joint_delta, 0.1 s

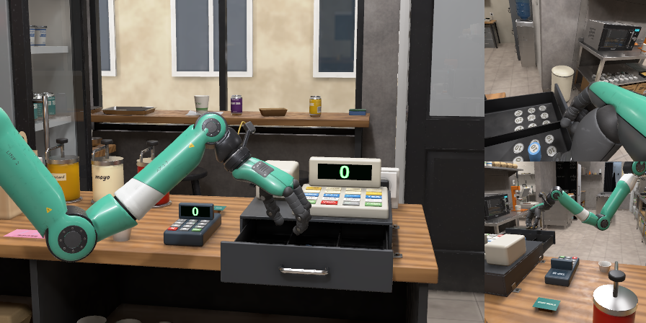R joints -30 27 103 -23 -91 64, 710 296 127, 24 35 -91, 83 -56 0, 45, tips 21 25 153, 30 91 155, 6 91 154. Camera 899 -1209 519, -19 97 -17, 98 19 0

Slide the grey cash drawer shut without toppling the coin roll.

R555443595585495388499t500500500i500500500m500500500
